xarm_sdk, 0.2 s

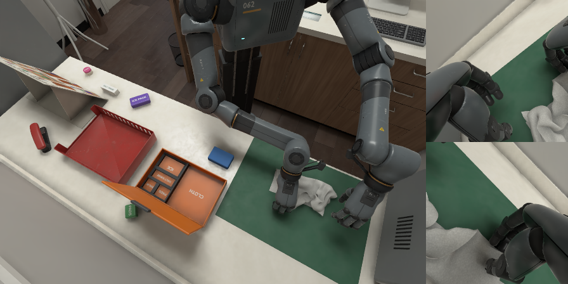R 656 -50 18, 1 1 -100, 89 -46 0, 19, tips 16 29 123, 25 66 124, 6 64 125, -14 63 121. L 727 86 106, 1 -1 -100, -75 66 -1, 39, tips 17 -19 123, 26 -74 125, 6 -75 125, -15 -75 121. Base. Camera 747 -298 800, -45 5 -89, 22 97 -5
right.set_servo_cartesian([655.6, -49.9, 17.9, 179.9, -0.9, 62.9])
right.set_gripper_position(169)
right.move_thumb(16.3, 29.4, 123.2)
right.move_index(25.2, 65.9, 124.5)
right.move_middle(5.6, 64.1, 124.5)
right.move_ring(-14.0, 62.8, 121.3)
left.set_servo_cartesian([726.9, 86.2, 106.2, -179.5, -0.1, -131.4])
left.set_gripper_position(342)
left.move_thumb(16.8, -19.2, 123.3)
left.move_index(26.0, -74.1, 124.6)
left.move_middle(5.6, -74.6, 124.6)
left.move_ring(-15.1, -74.7, 121.0)
base.move(0.0, 0.0, 0.0)

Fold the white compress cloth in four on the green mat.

right.set_servo_cartesian([652.7, -49.2, 13.7, 179.9, -0.8, 62.9])
right.set_gripper_position(118)
right.move_thumb(16.3, 32.4, 123.2)
right.move_index(25.2, 61.9, 124.5)
right.move_middle(5.6, 59.1, 124.5)
right.move_ring(-14.0, 57.8, 121.3)
left.set_servo_cartesian([727.5, 86.5, 105.8, -179.5, -0.1, -131.4])
left.set_gripper_position(343)
left.move_thumb(16.9, -19.7, 123.3)
left.move_index(25.8, -73.8, 124.5)
left.move_middle(5.6, -73.9, 124.5)
left.move_ring(-15.0, -74.7, 121.0)
